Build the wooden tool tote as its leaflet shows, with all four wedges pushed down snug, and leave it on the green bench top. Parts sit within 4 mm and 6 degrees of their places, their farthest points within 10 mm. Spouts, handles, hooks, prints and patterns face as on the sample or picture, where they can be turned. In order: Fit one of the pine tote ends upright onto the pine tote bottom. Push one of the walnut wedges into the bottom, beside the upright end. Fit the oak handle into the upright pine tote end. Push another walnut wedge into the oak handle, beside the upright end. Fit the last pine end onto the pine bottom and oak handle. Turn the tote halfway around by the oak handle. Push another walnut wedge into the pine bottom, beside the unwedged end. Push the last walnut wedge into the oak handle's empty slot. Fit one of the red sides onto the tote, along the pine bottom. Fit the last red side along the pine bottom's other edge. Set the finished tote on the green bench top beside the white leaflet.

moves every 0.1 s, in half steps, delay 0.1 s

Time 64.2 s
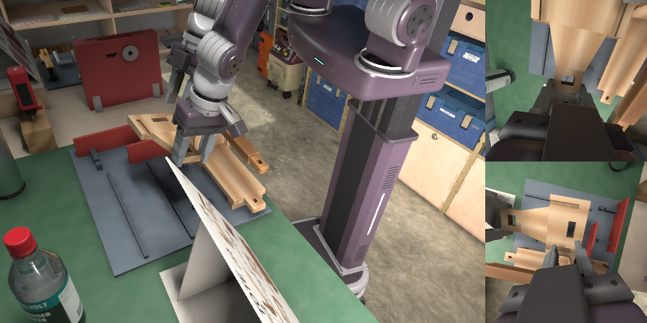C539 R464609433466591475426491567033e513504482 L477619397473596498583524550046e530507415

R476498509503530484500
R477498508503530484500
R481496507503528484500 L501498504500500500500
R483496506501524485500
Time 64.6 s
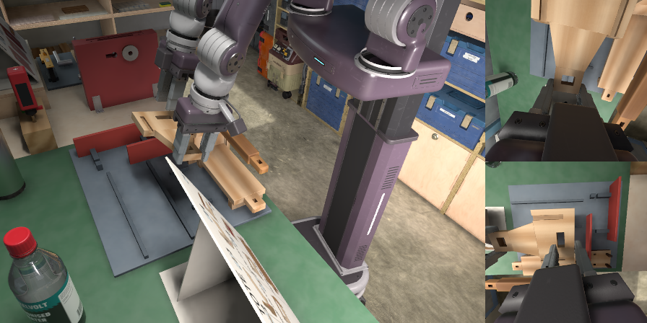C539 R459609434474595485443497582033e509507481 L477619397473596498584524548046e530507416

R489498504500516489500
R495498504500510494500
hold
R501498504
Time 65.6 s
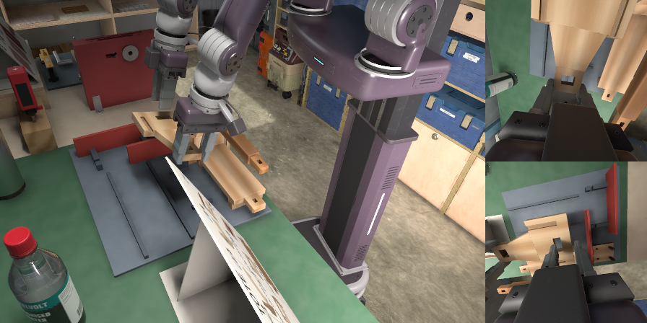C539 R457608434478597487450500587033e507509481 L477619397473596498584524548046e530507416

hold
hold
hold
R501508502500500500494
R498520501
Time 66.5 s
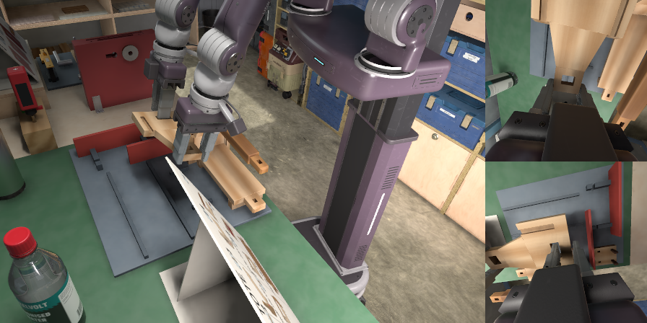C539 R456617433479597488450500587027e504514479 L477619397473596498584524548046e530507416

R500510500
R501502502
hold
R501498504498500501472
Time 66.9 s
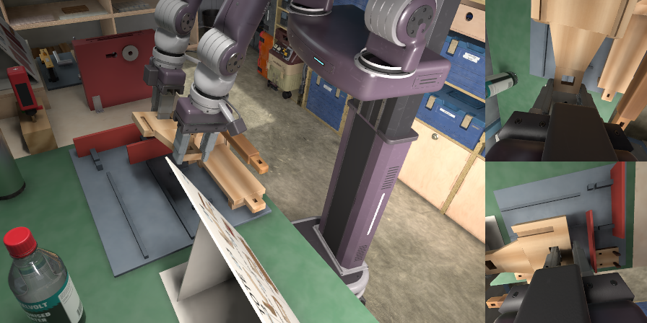C539 R455618433478597487450500587027e504516478 L477619397473596498584524548046e530507416

hold
hold
hold
hold
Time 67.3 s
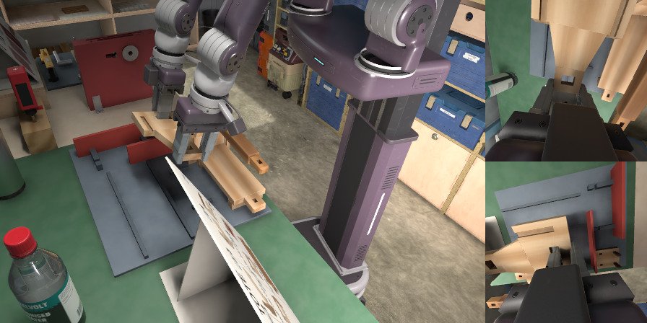C539 R455618433478597487450501587020e504516478 L477619397473596499584524548046e530507416

hold
L501498502500500500520
L501496504
R502500499495498498500 L502492506504502501500
R502502499492498496500 L503488508508502505500
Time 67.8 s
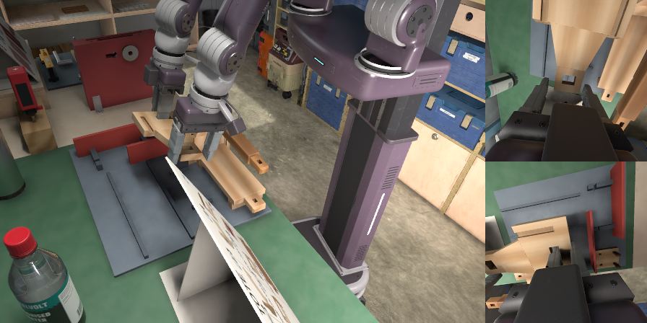C539 R455618433479597486450502586020e503516479 L477618397473596500585523548066e531507415

R500506500487496492500 L503480509513504508500
R500510500481494488500 L503472514519506510500
R501512497476494487500 L502470516521506511500
R501512496472494487500 L500472517522506513500
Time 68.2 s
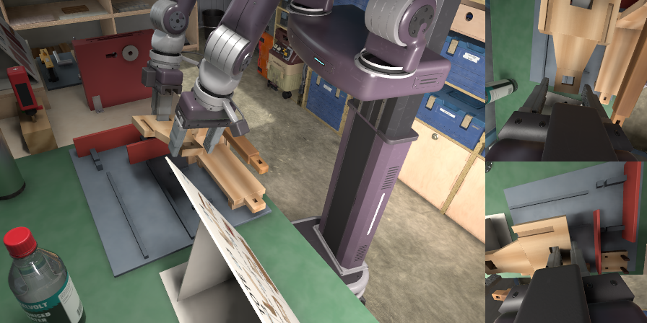C539 R456621432487595473447517583020e499517482 L477613400466593513585524548066e536506414

R500514494471492485500 L500472517522506513500
R500514494470492483500 L499472520522506513500
R501512491470492483500 L499474520522506513500
R503510490471492485500 L499476520522508513500
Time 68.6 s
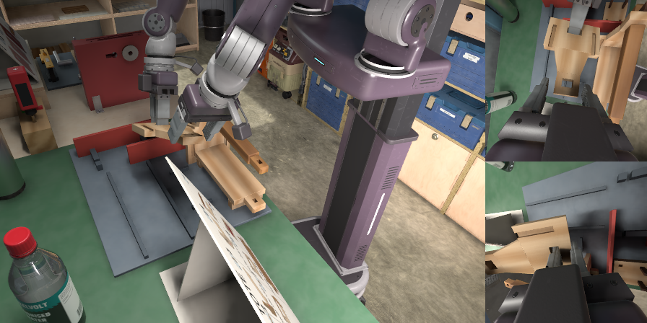C539 R456625430503587451446543572020e493523486 L477607404457584532584524548066e540506412

R505510490471492485500 L496478518521506511500
R504510488469492486500 L498480518521506511500
R504508488472492487500 L499484515516506509500
R505506490476494487500 L500490511511504507500
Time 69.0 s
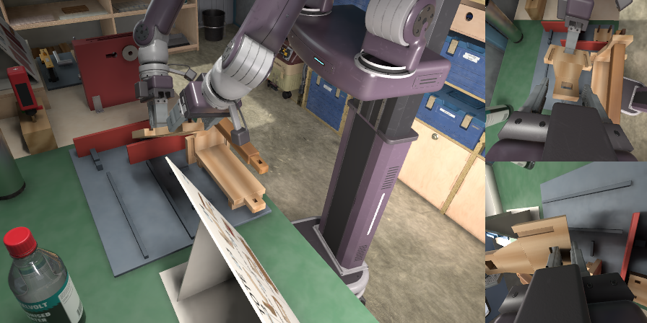C539 R456627427514576436447560560020e487532489 L476604407453577544584524548066e541508409

R504504494484496491500 L501494508
R504502499490498495500
hold
R503498501497500499500
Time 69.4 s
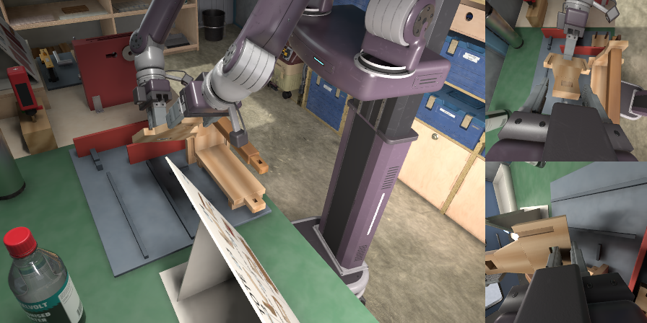C539 R456628426519569430449567554020e485537490 L476603408452575546584524548066e541508409

hold
L501498502500500500460
L501498502500500500460
L503498503500500500460
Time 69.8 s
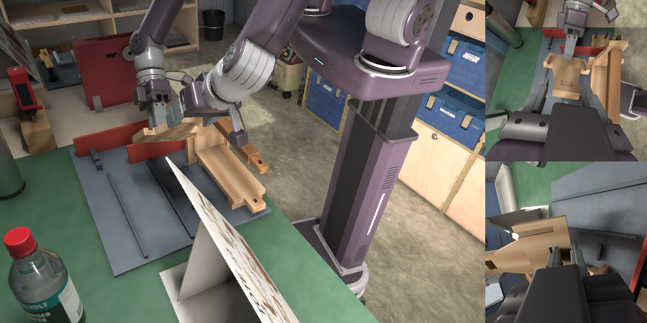C539 R456628426519569430449568553020e485537491 L475603408452575546584524548046e541508409

L503498503500500500490
L503498501500500500490
L501498502500500500490
hold
hold
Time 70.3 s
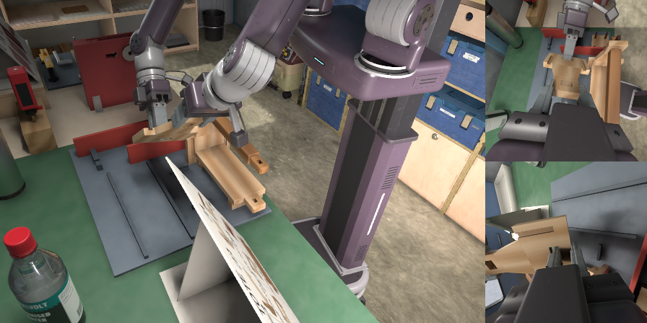C539 R456628426519569430449568554020e485537491 L476603407452575546584524548046e541508409

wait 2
R501498504500500500510
R501496504500500500508
R500490511
R497480520
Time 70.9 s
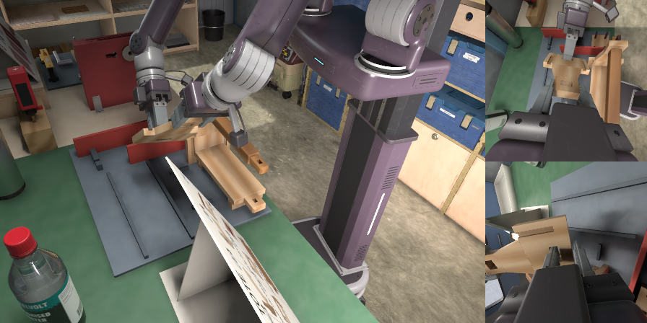C539 R456627427519569430449568554028e485536491 L475603407452575546584524548046e541508409

R496470531
R496464536501498502525 L503496501
R509470524501488508500 L509488497499500498500
R522478509500478513500 L517478488496500495500
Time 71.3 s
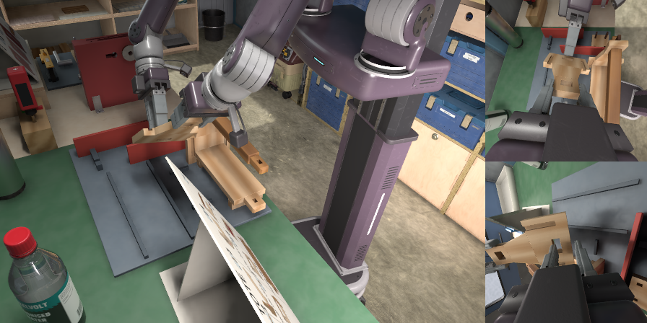C539 R455622432519570431447567553053e486529495 L476603407453575546585524548046e541508409

R530482502501474515500 L529460475493498492500
R534486500502472518500 L540446464489496487500
R536486500502470518500 L551434458488496483500
R536486500502470518500 L556428454485496482500
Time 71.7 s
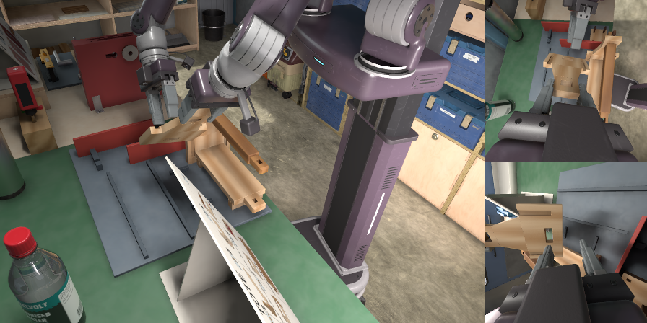C539 R462619433523573436430558541053e489524493 L483594401458582540585520548046e548499411

R536486500502470518500 L559428451482496481500
R534486500502470518500e511492494 L561430452484494478500e533454516
R532490501502470516500e521488493 L562438454483494476500
R532490501502472516500 L562444459481496477500
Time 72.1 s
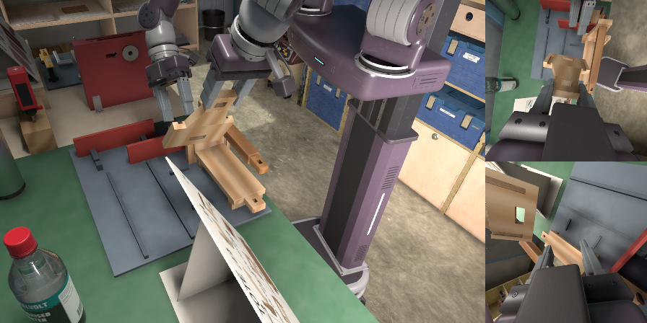C539 R469616432527578443415547524053e493520491 L496578390471592528586513549046e556489415

R532490501502474516500 L564454464479496478500
R532490501502472518500 L566468472477496477500
R534492500502470518500 L565490487475496473500
R537492502502470518500 L563516503475496473500
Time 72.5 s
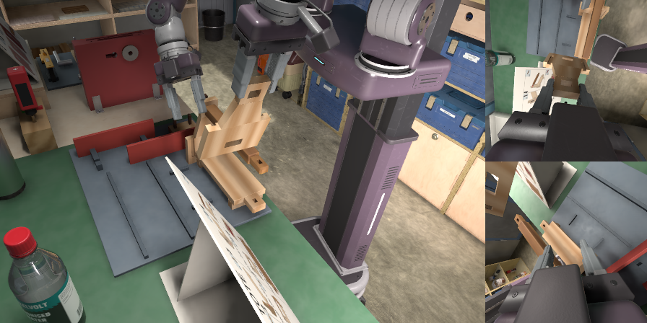C539 R477614432527583451405532502053e498516489 L512571382490599508586504551046e561481420

R535492502500470519500 L551546522477500477500
R532492501500470519500 L539570537481502482500
R532494501502470518500 L524584536485500488500
R534494500502470516500 L512592528491500493500
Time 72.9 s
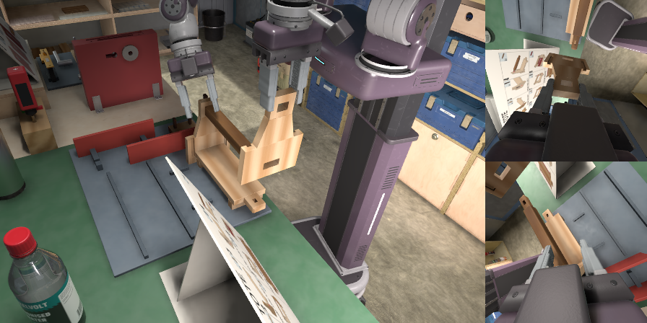C539 R483613432525586457403520483053e504511487 L520583387503600494586500551046e560483423

R534496500502470516500 L506590517
R533496499502470518500 L503582509
R532496499502472518500 L502564506500500500500
R530498502502476516500 L501540504
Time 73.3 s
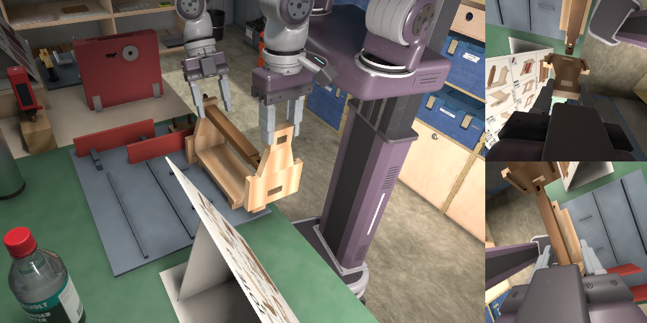C539 R490613431522590463408507461053e510508485 L520602389506599491586499550046e550490418

R524496502500482513500 L501518504
R516498503500488506500
R510498503501492504500
L501498502
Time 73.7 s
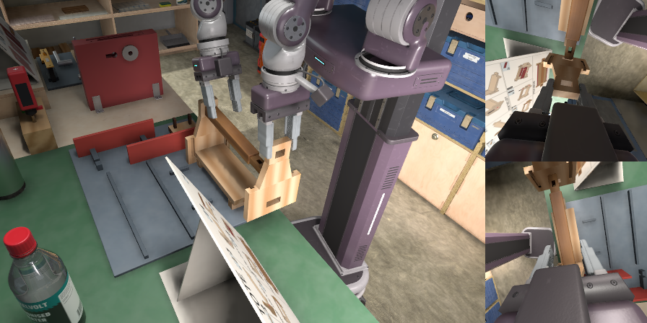C539 R495612431519592467413500450053e513506484 L521606390506599491586500550046e549491417

R501498502500500500500
hold
hold
R503506501
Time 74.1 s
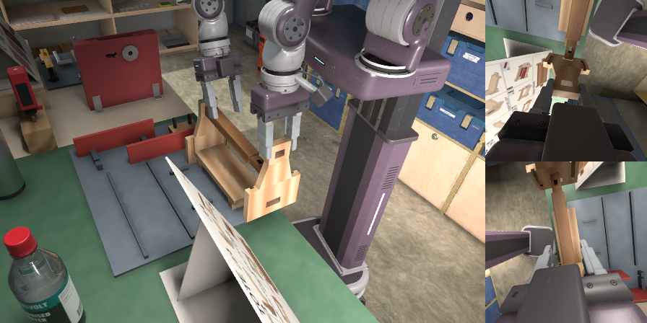C539 R495612431519592467414500449053e513506484 L520607389506599491586499550046e549491417

R506518498
R507528491
R510536488
R510534488
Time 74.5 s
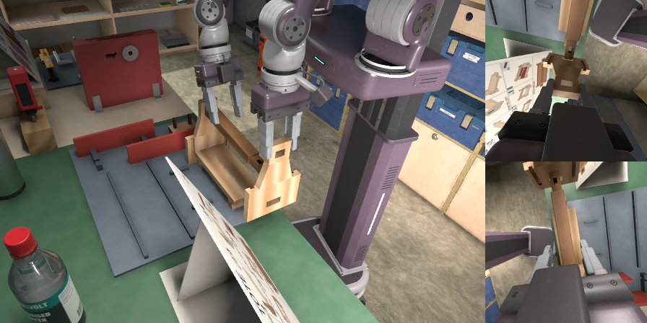C539 R496619429519592467414500449053e512511481 L520606390506599491586499550046e549491417

R507526491
R506516498
R503506501498502501500
hold
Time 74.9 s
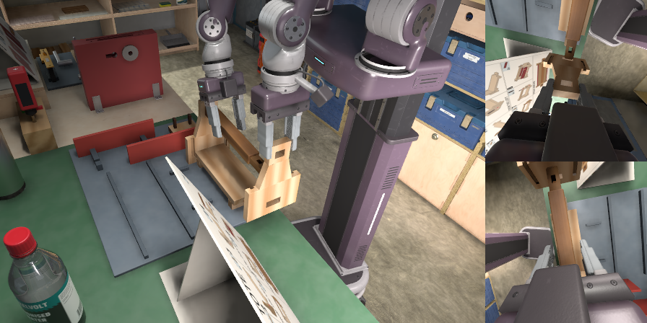C539 R497623427519592467414500450053e512514479 L520607389506599491586499550046e549491417

R501496502500500500460
R501496504500500500460
R501498502500500500460
R501498502500500500490
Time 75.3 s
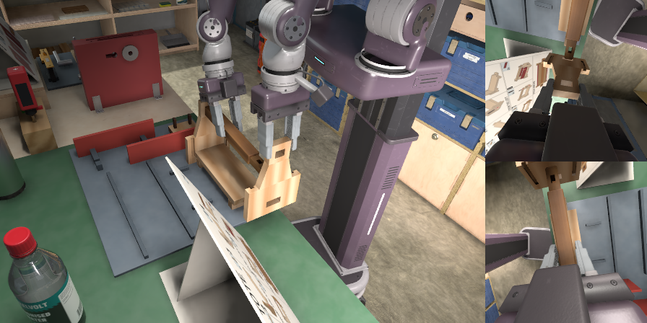C539 R497623427519592467413500450027e512514479 L520607389506599491586499550046e549491417

R501498502500500500490
R501498504500500500490
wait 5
R499498504498500501500
R497496510497500499500
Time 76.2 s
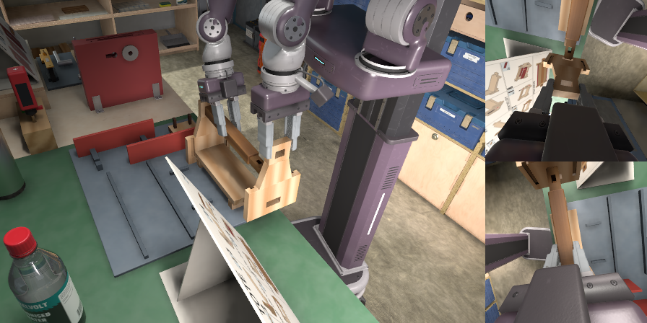C539 R497623427519592466413500450027e512514479 L520606389506599491586499550046e549491417

R495494515497500497500 L498506507
R492494518495500498500 L494518513
R493494517 L488534519
R493496515497500499500 L485548524
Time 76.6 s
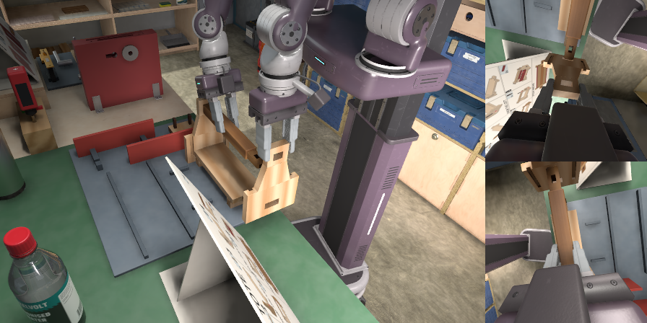C539 R495622430521591464413500450027e510513482 L519611392506599491586499550046e545494416

R497496510 L487546524
L492532520
R501498504 L496516512
L500504506
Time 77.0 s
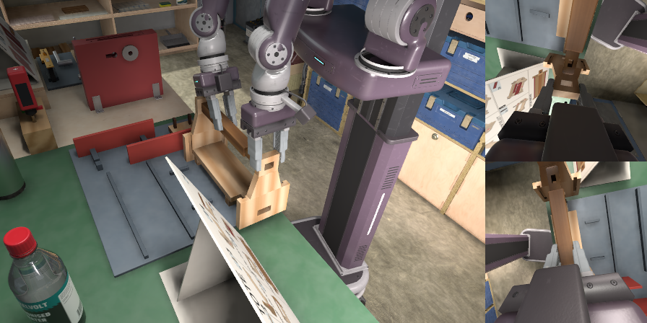C539 R495622431521591463413500450027e510513483 L516619395506599491586499550046e539499416

hold
hold
L497502510
R503496503497500499500 L493508515
